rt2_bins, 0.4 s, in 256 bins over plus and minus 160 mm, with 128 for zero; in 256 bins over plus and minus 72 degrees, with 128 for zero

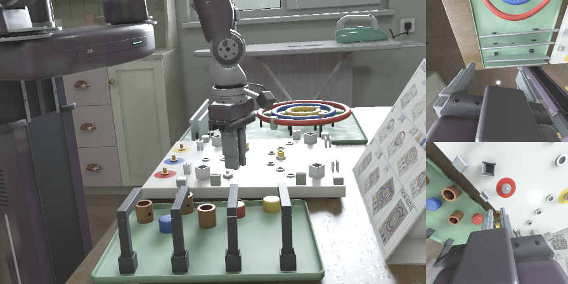R 421 -32 81, 1 0 -100, 19 98 0, 15. L 174 529 252, 0 0 -100, 0 -100 0, 94. Base. Camera 767 -855 383, -41 87 -28, 91 41 -7

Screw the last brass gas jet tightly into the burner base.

0 104 154 116 129 128 165 224 128 128 128 128 128 128 0 128 128 128
